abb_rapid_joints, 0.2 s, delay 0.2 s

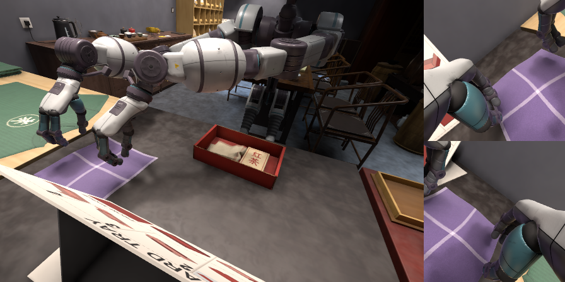R joints 89 43 -36 62 56 -67 -2, 953 -492 902, 0 0 -100, 100 9 0, 52, tips 21 22 153, 30 95 154, 6 94 155. L joints 115 -14 -91 34 62 -58 46, 962 -291 906, 0 -1 -100, -98 19 0, 9, tips 22 -44 153, 30 -73 155, 6 -73 154. Torso joints 398. Base. Camera 1273 84 1271, -78 -27 -56, -38 92 10
T_ROB_R: MoveAbsJ [88.9,43.1,-36.2,62.2,55.8,-67.5,-1.6], vmax, fine, tool0;
T_ROB_R: g_MoveTo 52.0;
T_ROB_R: Set_thumb [21.4,21.9,153.4];
T_ROB_R: Set_index [29.8,94.6,154.4];
T_ROB_R: Set_middle [5.9,93.9,154.6];
T_ROB_L: MoveAbsJ [115.4,-14.3,-91.2,33.9,62.2,-57.6,45.6], vmax, fine, tool0;
T_ROB_L: g_MoveTo 8.6;
T_ROB_L: Set_thumb [21.6,-43.7,152.8];
T_ROB_L: Set_index [29.5,-72.8,154.7];
T_ROB_L: Set_middle [5.7,-72.6,154.4];
Set_torso [397.7];
Set_base [0.0,0.0,0.0];

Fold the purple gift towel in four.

T_ROB_R: MoveAbsJ [88.6,43.0,-36.1,61.9,55.8,-67.0,-1.8], vmax, fine, tool0;
T_ROB_R: g_MoveTo 46.1;
T_ROB_R: Set_thumb [21.4,28.0,152.9];
T_ROB_R: Set_index [29.8,91.5,154.4];
T_ROB_R: Set_middle [5.9,91.7,154.6];
T_ROB_L: MoveAbsJ [114.9,-14.5,-91.3,33.5,61.9,-57.2,45.6], vmax, fine, tool0;
T_ROB_L: g_MoveTo 21.4;
T_ROB_L: Set_thumb [21.5,-35.9,152.8];
T_ROB_L: Set_index [29.5,-80.5,154.7];
T_ROB_L: Set_middle [5.7,-80.3,154.4];
Set_base [0.0,-0.1,0.0];
